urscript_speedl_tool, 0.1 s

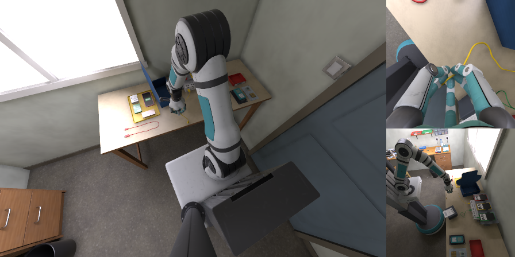R -101 741 520, -2 100 5, 87 0 49, 13, tips 0 -14 147, 13 -4 147, 9 12 146, -8 12 147, -13 -4 147. Base. Camera 1692, 0 89 46, 100 0 0

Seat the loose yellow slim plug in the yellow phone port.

speedl(in_tool([-0.008, -0.076, 0.039, -0.05, 0.08, 0.67]), a=5)
rq_move(236)
set_thumb([0.000, 0.000, 0.000])
set_index([0.000, 0.000, 0.000])
set_middle([0.000, 0.000, 0.000])
set_ring([0.000, 0.000, 0.000])
set_little([0.000, 0.000, 0.000])
set_base([0.000, 0.000, 0.00])
